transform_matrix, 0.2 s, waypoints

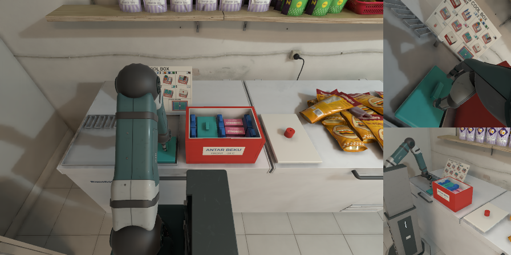R 83 -504 75, 1 0 -100, 0 -100 0, 45, tips 15 6 124, 15 88 125, 6 43 74. Base. Head -90 48. Camera -60 94 865, 0 -67 -74, -100 0 0
matrix: 1.000 0.005 0.007 0.083 0.005 -1.000 0.001 -0.504 0.007 -0.001 -1.000 0.075; gripper: 0.045; thumb: 0.015 0.006 0.124; index: 0.015 0.088 0.125; middle: 0.006 0.043 0.074
base: 0.000 0.000 0.000
head: -1.570 0.839

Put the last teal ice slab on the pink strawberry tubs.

matrix: 1.000 0.009 0.003 0.083 0.009 -1.000 0.001 -0.504 0.003 -0.001 -1.000 0.067; gripper: 0.046; thumb: 0.015 0.005 0.124; middle: 0.006 0.044 0.074
